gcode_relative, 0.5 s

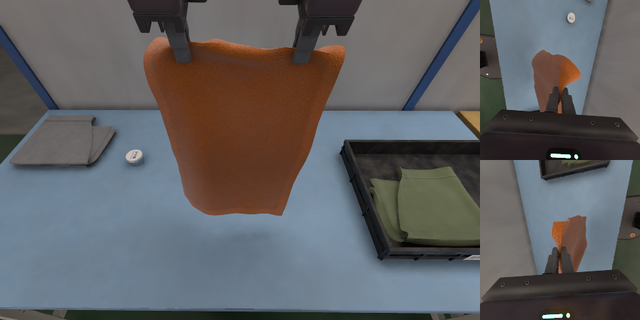R 463 -89 497, 34 0 -94, -94 -1 -34, 6. L 468 77 499, 34 1 -94, 94 0 34, 6. Base. Head 0 49. Camera 130 -4 647, 66 0 -75, 0 -100 0

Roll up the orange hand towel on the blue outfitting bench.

T1 G91 G1 X0.6 Y1.5 Z-0.2 A-0.1 B0.1 C0.0 S7.4
T2 G91 G1 X0.2 Y1.6 Z-0.1 A0.0 B0.0 C0.0 S7.7
M100 (base) 1.0 1.0 0.1
